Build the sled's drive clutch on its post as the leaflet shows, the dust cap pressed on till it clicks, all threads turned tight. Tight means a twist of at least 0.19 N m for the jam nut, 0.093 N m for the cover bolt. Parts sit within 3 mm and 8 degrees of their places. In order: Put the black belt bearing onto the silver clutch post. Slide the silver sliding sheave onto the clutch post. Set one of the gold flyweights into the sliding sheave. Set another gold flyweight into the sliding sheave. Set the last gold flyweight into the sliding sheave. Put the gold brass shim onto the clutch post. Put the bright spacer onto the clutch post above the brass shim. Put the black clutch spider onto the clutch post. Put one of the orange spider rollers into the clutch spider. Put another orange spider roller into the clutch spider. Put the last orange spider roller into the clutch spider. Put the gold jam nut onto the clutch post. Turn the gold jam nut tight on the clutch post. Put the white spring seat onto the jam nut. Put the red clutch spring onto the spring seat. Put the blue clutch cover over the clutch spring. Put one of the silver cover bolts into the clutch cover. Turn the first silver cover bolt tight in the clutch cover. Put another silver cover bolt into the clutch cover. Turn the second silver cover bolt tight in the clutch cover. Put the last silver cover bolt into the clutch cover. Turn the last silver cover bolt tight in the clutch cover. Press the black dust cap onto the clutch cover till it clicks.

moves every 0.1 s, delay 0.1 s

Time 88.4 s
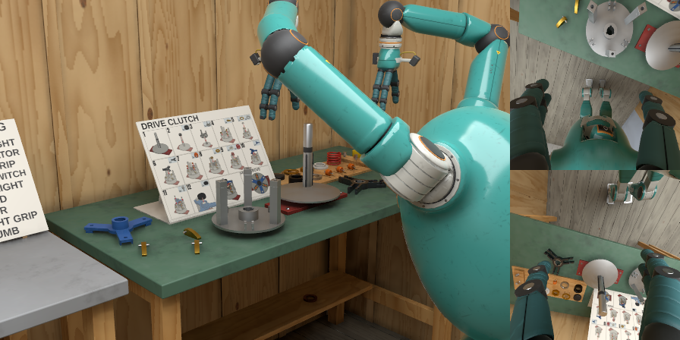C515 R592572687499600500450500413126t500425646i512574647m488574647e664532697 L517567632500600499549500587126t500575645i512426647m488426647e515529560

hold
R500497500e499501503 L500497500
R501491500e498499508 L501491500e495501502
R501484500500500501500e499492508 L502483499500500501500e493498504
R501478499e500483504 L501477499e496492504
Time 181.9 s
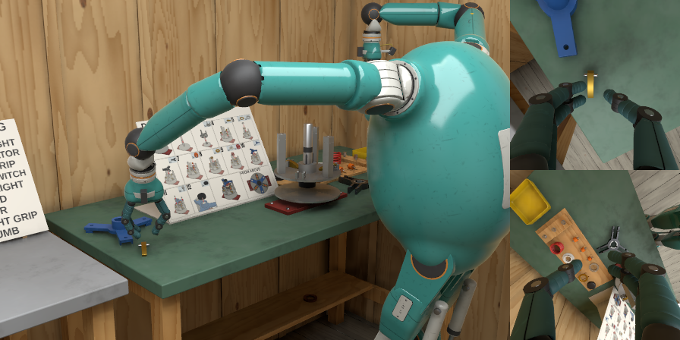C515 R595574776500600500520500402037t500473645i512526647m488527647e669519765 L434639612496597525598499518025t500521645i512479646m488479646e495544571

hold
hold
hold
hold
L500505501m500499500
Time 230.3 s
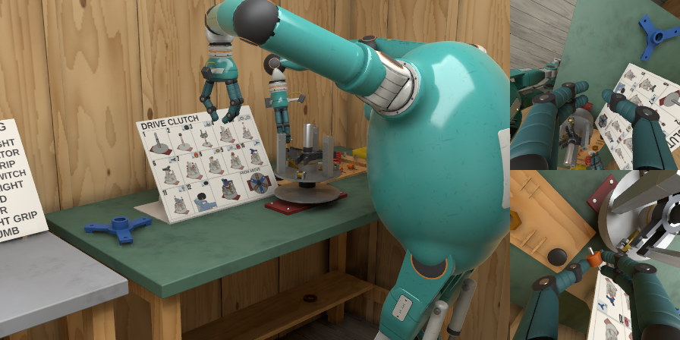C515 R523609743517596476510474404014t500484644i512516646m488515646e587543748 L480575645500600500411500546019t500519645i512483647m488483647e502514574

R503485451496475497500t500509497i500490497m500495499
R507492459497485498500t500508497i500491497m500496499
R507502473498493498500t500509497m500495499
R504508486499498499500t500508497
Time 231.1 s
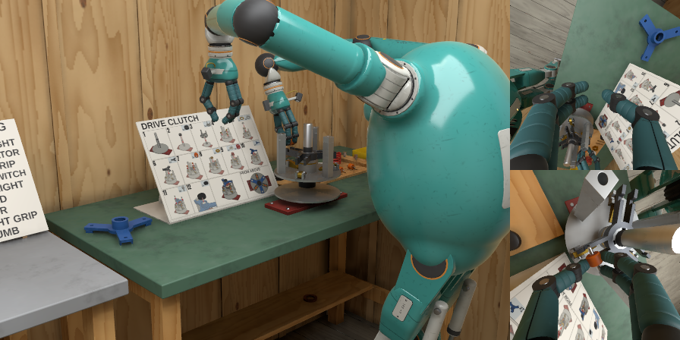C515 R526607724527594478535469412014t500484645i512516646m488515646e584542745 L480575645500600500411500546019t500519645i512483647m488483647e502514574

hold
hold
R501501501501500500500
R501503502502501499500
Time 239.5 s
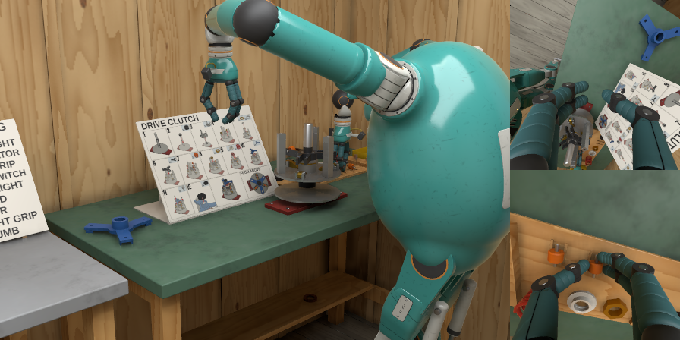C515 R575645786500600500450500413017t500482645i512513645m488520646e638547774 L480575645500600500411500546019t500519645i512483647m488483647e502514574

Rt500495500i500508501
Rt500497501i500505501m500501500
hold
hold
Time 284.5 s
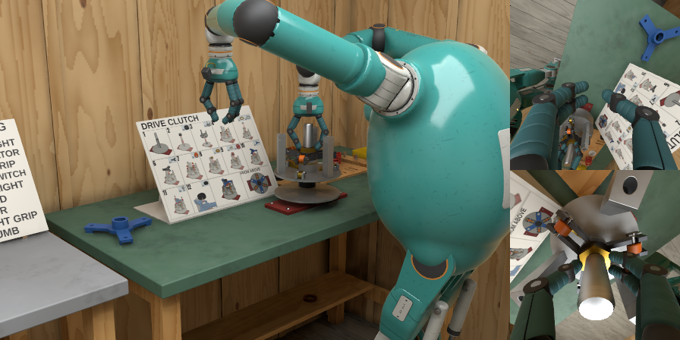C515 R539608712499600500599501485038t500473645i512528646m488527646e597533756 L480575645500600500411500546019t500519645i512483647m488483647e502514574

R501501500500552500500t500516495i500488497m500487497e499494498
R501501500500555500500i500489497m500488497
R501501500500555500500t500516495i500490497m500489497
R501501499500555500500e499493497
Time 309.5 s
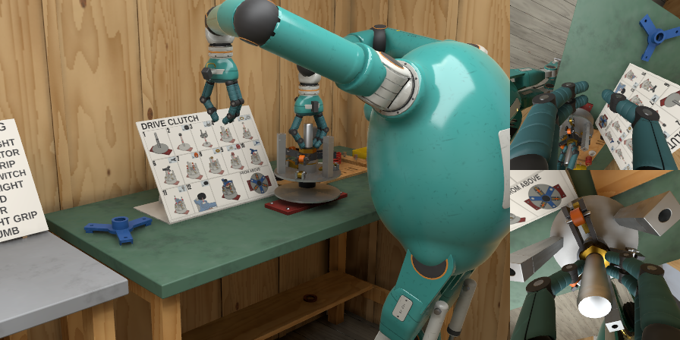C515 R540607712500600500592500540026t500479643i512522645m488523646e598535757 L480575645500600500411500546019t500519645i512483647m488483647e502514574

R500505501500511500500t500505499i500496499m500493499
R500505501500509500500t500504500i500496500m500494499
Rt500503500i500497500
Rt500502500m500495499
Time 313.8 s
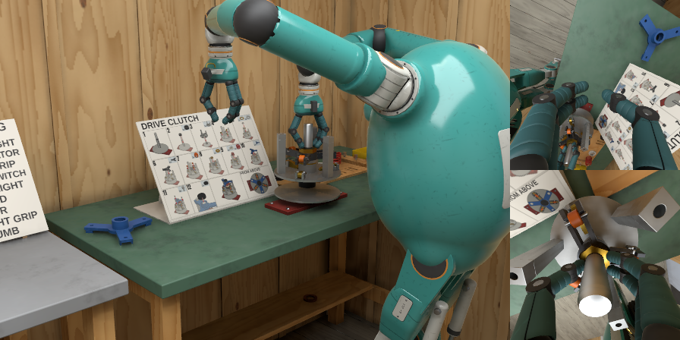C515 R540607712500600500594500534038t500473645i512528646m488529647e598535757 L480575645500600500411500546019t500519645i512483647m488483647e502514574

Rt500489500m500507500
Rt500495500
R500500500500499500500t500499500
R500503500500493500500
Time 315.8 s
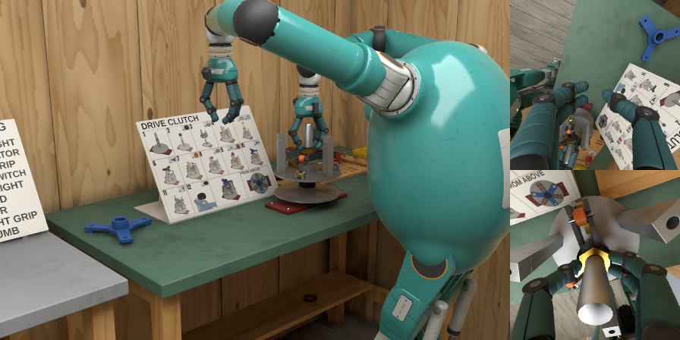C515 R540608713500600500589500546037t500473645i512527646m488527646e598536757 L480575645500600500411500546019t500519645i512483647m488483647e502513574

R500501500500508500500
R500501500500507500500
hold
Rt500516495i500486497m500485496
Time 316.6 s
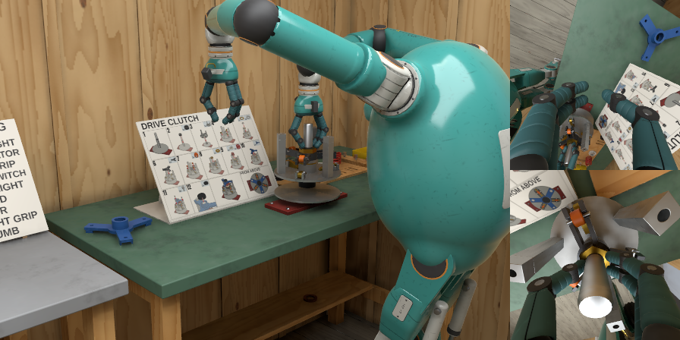C515 R540607712500600500592500538026t500480644i512523646m488524646e598535757 L480575645500600500411500546019t500519645i512483647m488483647e502513574

Rt500502499i500497499m500496499
Rt500500501i500499500m500497499
Rt500499501i500500501m500498500
hold
R500505501i500500501m500498500
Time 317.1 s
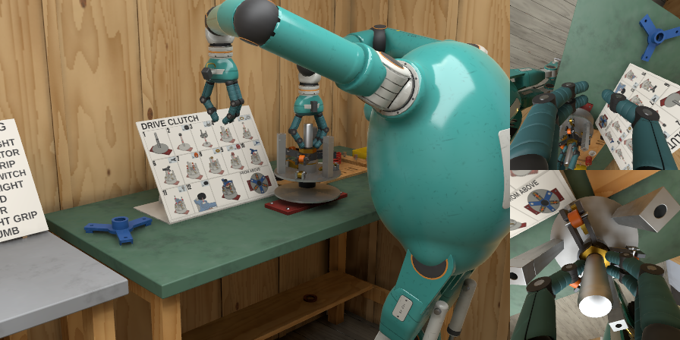C515 R540607712500600500594500534027t500479644i512523646m488524646e598535757 L480575645500600500411500546019t500519645i512483647m488483647e502513574

R500503500i500500499m500499500
R500501500500500500500t500499500i500501500m500501500
Rt500498500i500502500m500502500
R500501500t500496500i500504500m500504500
Rt500495500i500505500m500505500
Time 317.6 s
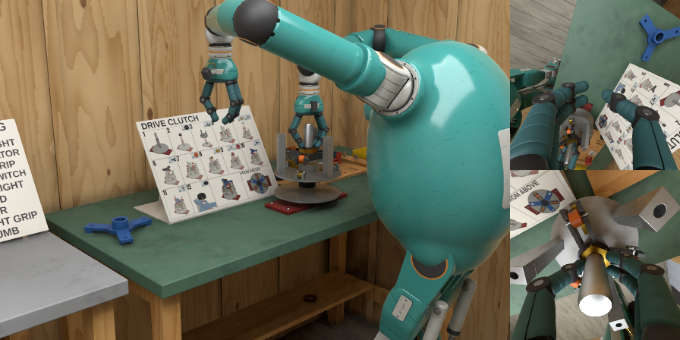C515 R540607712500600500594500534030t500478644i512524646m488526646e598535757 L480575645500600500411500546019t500519645i512483647m488483647e502514574

Rt500486501i500511501m500511500
Rt500484501m500508500
Rt500488501
Rt500496501
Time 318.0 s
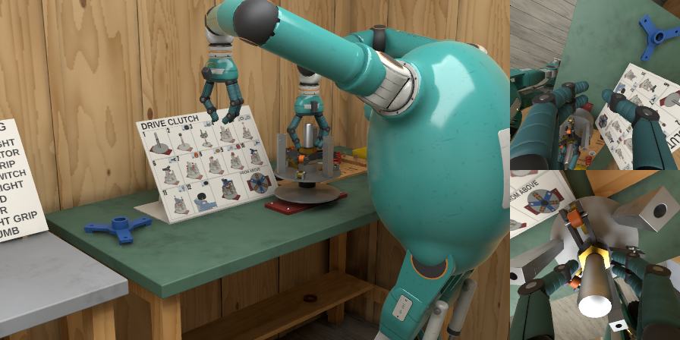C515 R540607712500600500594500534054t500463645i512534647m488534646e598535757 L480575645500600500411500546019t500519645i512483647m488483647e502513574

Ri500502500
hold
R500501500500497500500t500501500
R500503500500494500500
R500505501500493499500
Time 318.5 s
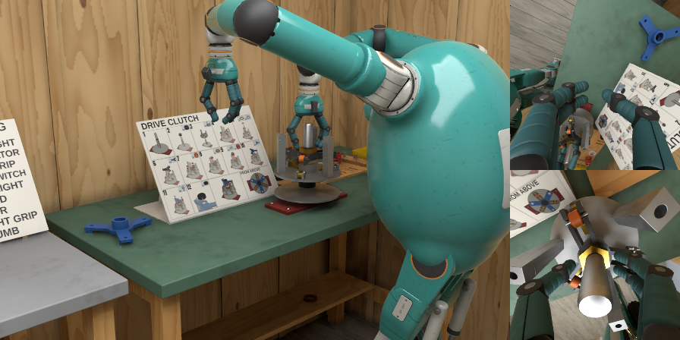C515 R540607712500600500593500537055t500463646i512535647m488535646e598536757 L480575645500600500411500546019t500519645i512483647m488483647e502513574

R500505501499493499500
R500504500499495500500
hold
R500500500
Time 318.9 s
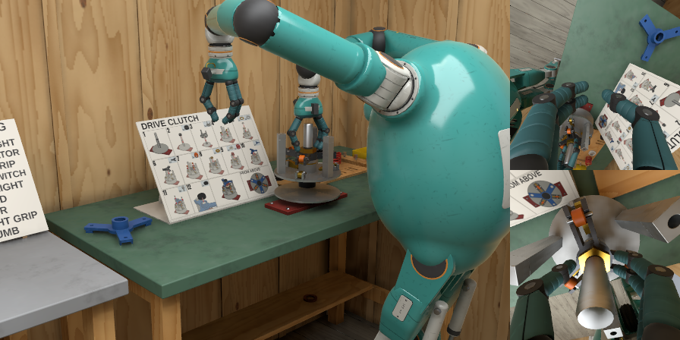C515 R540609713500600500589500545055t500463646i512535647m488535646e598537757 L480575645500600500411500546019t500519645i512483647m488483647e502513574

Rt500502500i500498500m500499500
Rt500510500i500490500m500490500
Rt500512500i500488500m500488500
Rt500502500i500498500m500499500
Rt500508498i500494499m500494499
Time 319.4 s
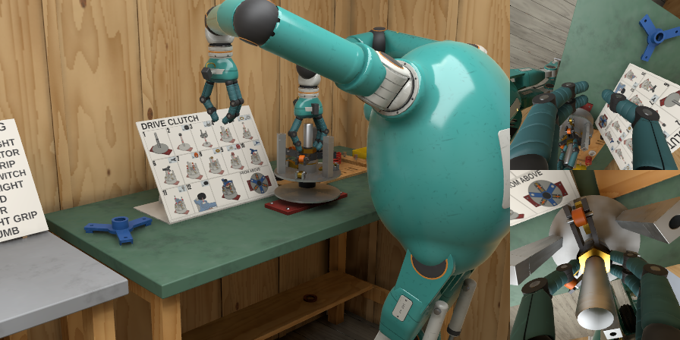C515 R540609713500600500590500545043t500470646i512529647m488529647e598537757 L480575645500600500411500546019t500519645i512483647m488483647e502513574

Rt500517494i500488496m500487496
Rt500526490i500481494m500480494
Rt500524491
Rt500524491i500481494m500481494
Rm500481495
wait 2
R500500500500501500500
R500500500500503500500
R500500500500505500500
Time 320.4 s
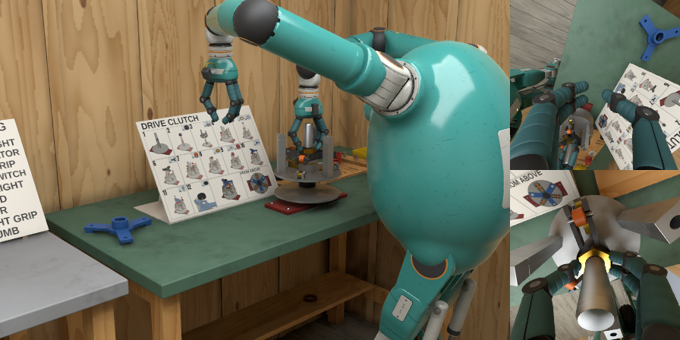C515 R539609713500600500590500544038t500472645i512527646m488528646e598537757 L480575645500600500411500546019t500519645i512483647m488483647e502513574

R500500500500505500500
hold
R500500500500499500500
hold
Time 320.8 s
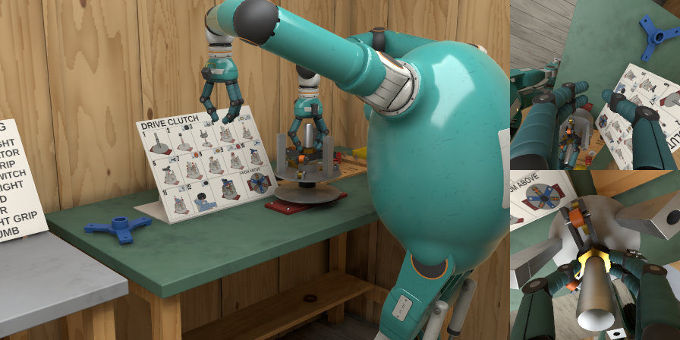C515 R539609713500600500592500540038t500472645i512527646m488528646e598537757 L480575645500600500411500546019t500519645i512483647m488483647e502513574

hold
hold
hold
R500500500500503500500
R500500500500505500500
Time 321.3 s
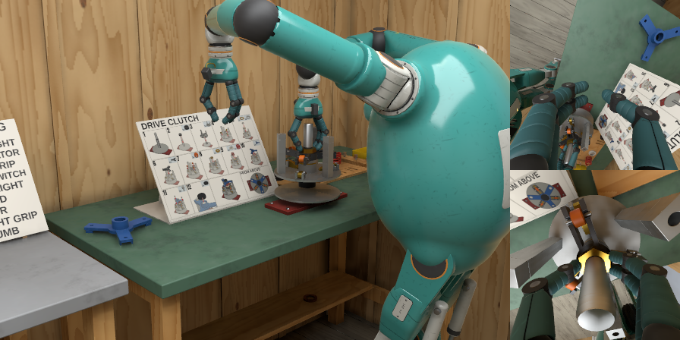C515 R539609713500600500592500540038t500472645i512527646m488528646e598537757 L480575645500600500411500546019t500519645i512483647m488483647e502513574

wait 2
Rt500518494i500486496m500485496
Rt500506499i500495499m500495499
Rt500499500i500501500m500501500
Rt500498500i500502500m500502500
Rt500497500i500503500m500503500
R500500500500501500500t500496500i500504500m500504500
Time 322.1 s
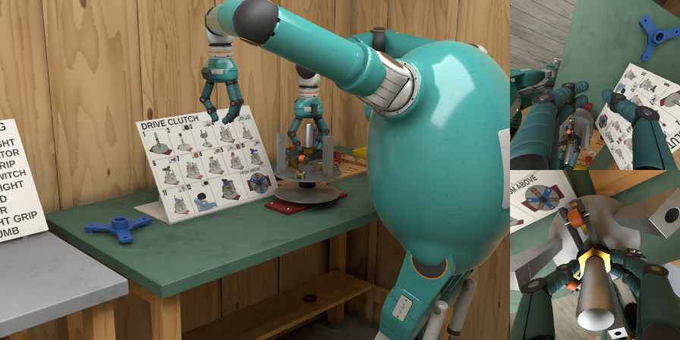C515 R539609713500600500593500538043t500469645i512529646m488530646e598537757 L480575645500600500411500546019t500519645i512483647m488483647e502513574

hold
R500500500i500503500
Rt500498500
Ri500502500
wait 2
R500490500
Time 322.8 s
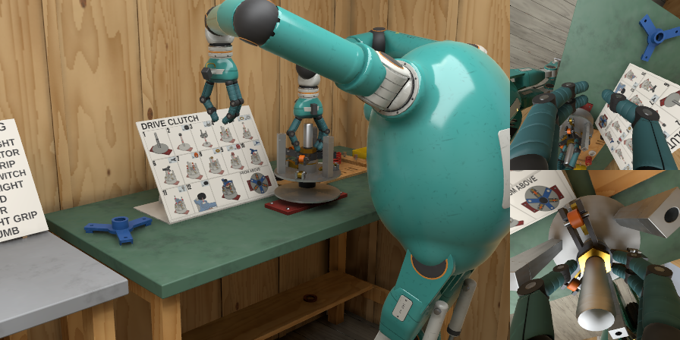C515 R539609713500600500593500537051t500465645i512533646m488533646e598537757 L480575645500600500411500546019t500519645i512483647m488483647e502513574

R500477500
R500461500
R500451500e506472497
R500450501
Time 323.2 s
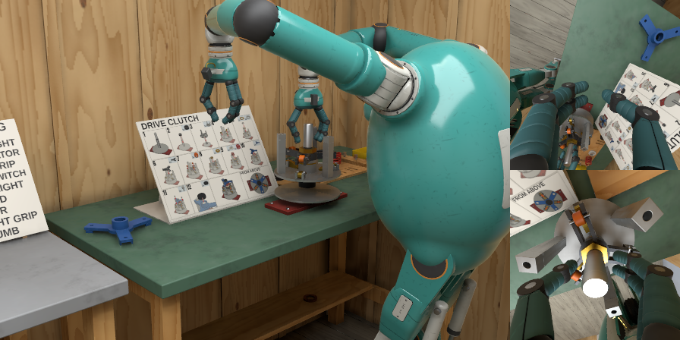C515 R539596713500600500593500537051t500465645i512534646m488533646e600529757 L480575645500600500411500546019t500519645i512483647m488483647e502513574

R501459505
R504478519500502500500
R507497534500505500500
R510514546500510500500t500504500i500497500m500497500e525507518
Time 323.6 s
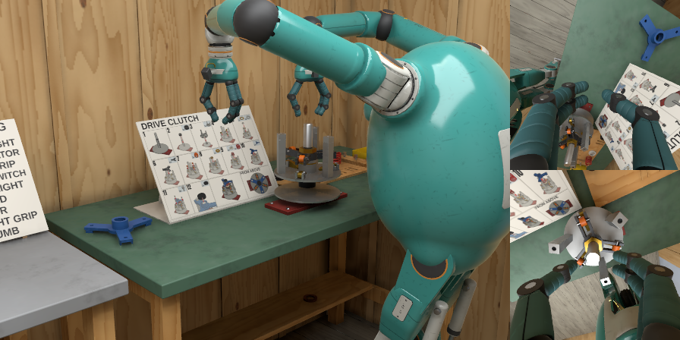C515 R541582718500600500594500535051t500465645i512534646m488533646e605525759 L480575645500600500411500546019t500519645i512483647m488483647e502513574

R511524552500516500500t500500501i500500501m500500501e527511519
R511529554500520500500e527515517
R511531554500521500500t500499500i500501500m500501500e525516515
R512533552501522500500e523516512
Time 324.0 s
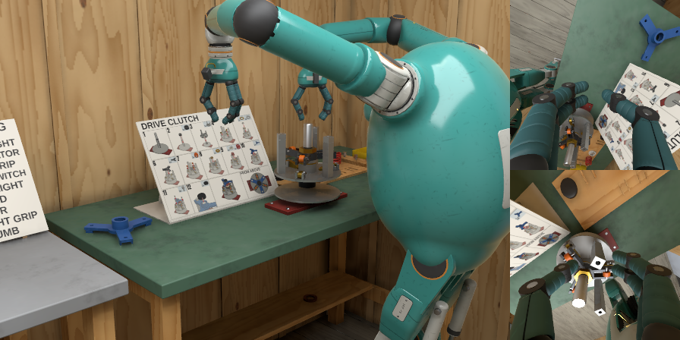C515 R545593741500600499599500510050t500466646i512533647m488533647e617530767 L480574645500600500411500546019t500519645i512483647m488483647e502513574

R512536552501522500500e519518511
R510533552501522500500e517516509
R511536551500522500500e513519507
R510535551500522501500e511519505
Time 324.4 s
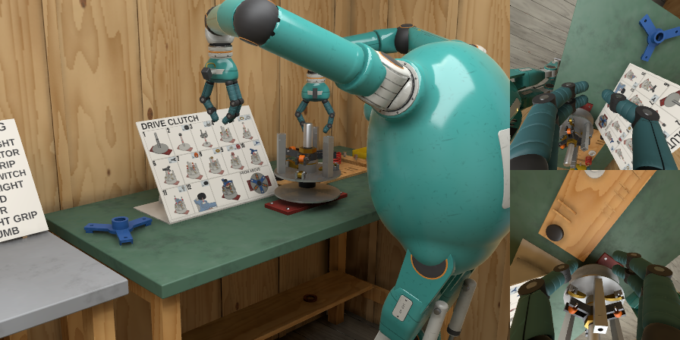C515 R550608764500600499597499477050t500466645i512533646m488533647e624539771 L480575645500600500411500546019t500519645i512483647m488483647e502514574

R510534551501522501500e507518503
R511537551501522500500e502521503
R510536550501522500500e498522501
R509533546501520500500e495522499
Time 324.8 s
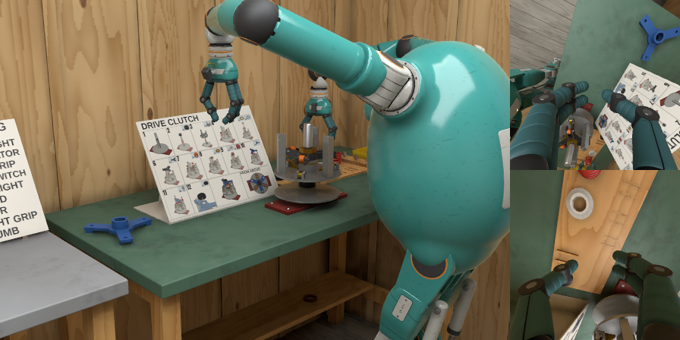C515 R555624787500600500584500446050t500466645i512533646m488533646e625548772 L480575645500600500411500546019t500519645i512483647m488483647e502514574

R508528541501518500500e492520497
R506522529500513500500
R503513518501508501500
R501505508501504501500
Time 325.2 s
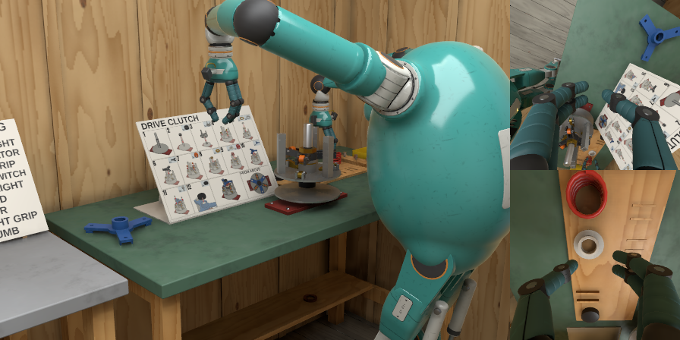C515 R559635803500600499569499427050t500466645i512533646m488533646e622555771 L480575645500600500411500546019t500519645i512483647m488483647e502513574

hold
R500500500
hold
R500501500
R500505501t500504500i500497500m500497500
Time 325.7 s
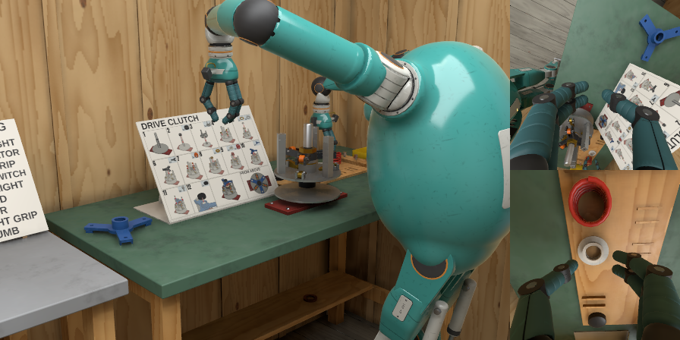C515 R559636804500600500567500426050t500466645i512533646m488533646e622556771 L480575645500600500411500546019t500519645i512483647m488483647e502513574

R501510501t500502500
R501516501500500499500t500506499i500495499m500495499
R500519501t500500501i500499500m500499500
R500516501t500499500
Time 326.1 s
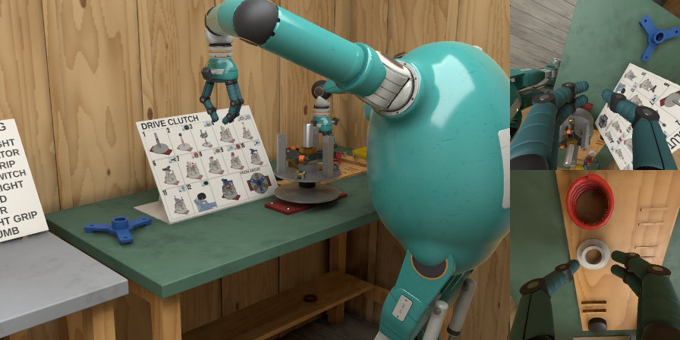C515 R559642804501600500567500426043t500470645i512530646m488530646e620560770 L480575645500600500411500546019t500519645i512483647m488483647e502513574

R500511501
R500505500t500499500
hold
hold
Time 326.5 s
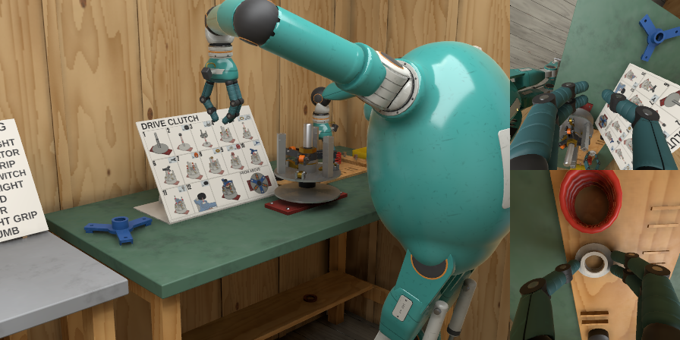C515 R559645805500600500567500426045t500469645i512531646m488530646e620562769 L480575645500600500411500546019t500519645i512483647m488483647e502513574

hold
Rt500504500i500496500m500495500
hold
Rt500504500i500496500
Rt500504500i500496500m500496500
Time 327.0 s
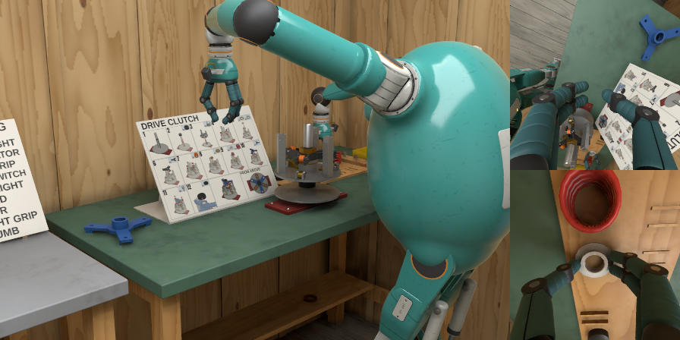C515 R559645805500600500567500426039t500471645i512528647m488528647e620561769 L480575645500600500411500546019t500519645i512483647m488483647e502513574

R500502500t500502500i500499500m500498500
Rt500506499i500496499m500496499
Rt500508497i500494498m500493498
Rt500508498
Rt500509498i500493499
Rm500492499
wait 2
R500492500
R500481498
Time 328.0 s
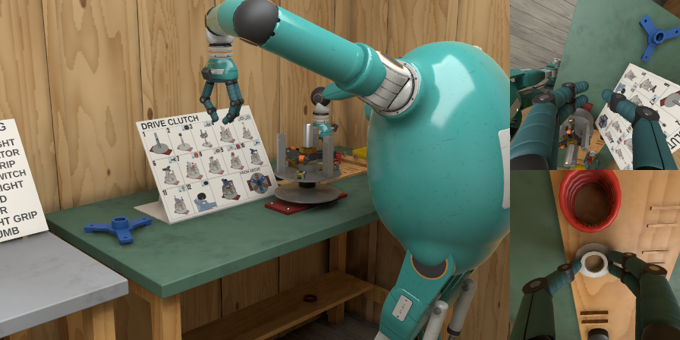C515 R559644804501600500567499426038t500472645i512527647m488527647e620561769 L480575645500600500411500546019t500519645i512483647m488483647e502514574

R498465492e510474506
R497456482
R495452471
R493455463
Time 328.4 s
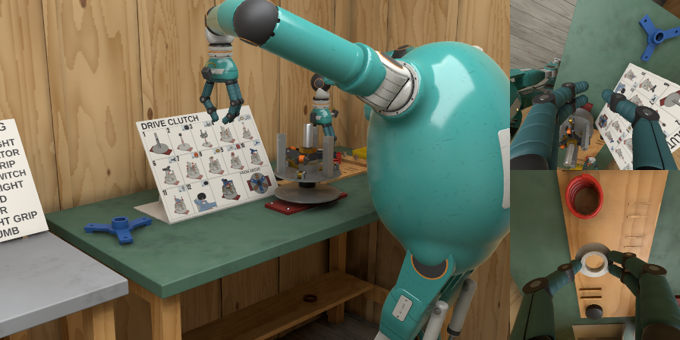C515 R558626797500600501567500426038t500472645i512527647m488527647e625549772 L480575645500600500411500546019t500519645i512483647m488483647e502514574

R491458457
R490461454e501474498
R490464452
R490466451
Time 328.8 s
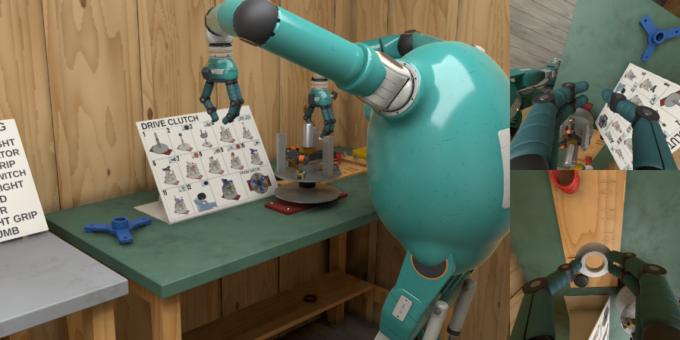C515 R553609777500600501567500426038t500472645i512527647m488527647e627538771 L480575645500600500411500546019t500519645i512483647m488483647e502514574

R490467450
R489468449
R489470448500499499500e482480490
R489472448e480480488
